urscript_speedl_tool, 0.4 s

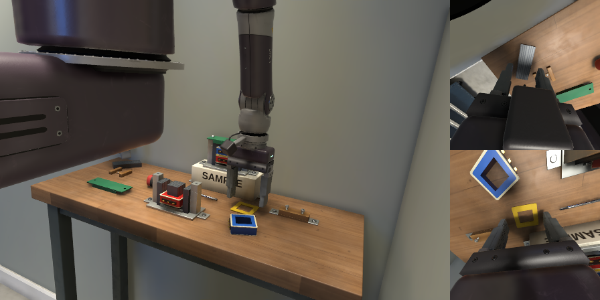R 72 288 653, 0 100 -1, -88 0 47, 72. L -293 273 894, 11 99 8, 46 2 -89, 50. Base. Camera 323, 2 27 96, 100 -7 0

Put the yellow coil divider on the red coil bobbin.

speedl(in_tool([0.001, 0.005, 0.049, 0.00, 0.00, 0.00]), a=5) # right
rq_move(59) # right
speedl(in_tool([0.000, 0.000, 0.000, 0.00, 0.00, 0.00]), a=5) # left
rq_move(120) # left
set_base([0.000, 0.000, 0.000])
